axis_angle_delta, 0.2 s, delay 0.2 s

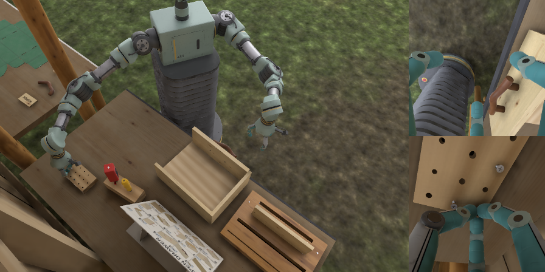R 386 -750 809, 8 -16 -98, 41 -89 18, 1, tips 0 -8 146, 8 4 146, -8 4 146. L 623 175 963, 2 0 -100, 95 -31 2, 90, tips 0 53 146, 46 -26 147, -46 -26 147. Base. Camera 1175 -346 2141, -48 20 -86, 36 93 2

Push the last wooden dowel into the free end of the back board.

right position: 0.1 1.6 3.5; rotation: 0.95 -0.01 -0.32 2.4; gripper: 0.0; thumb: 0.0 0.6 -0.3; index: -1.0 -0.5 -0.6; middle: 1.1 -0.5 -0.6
left position: 0.0 0.0 0.0; gripper: 9.0; thumb: 0.0 0.1 0.1; index: 0.0 0.0 0.0; middle: 0.0 0.0 0.0
base: 0.0 0.0 0.0
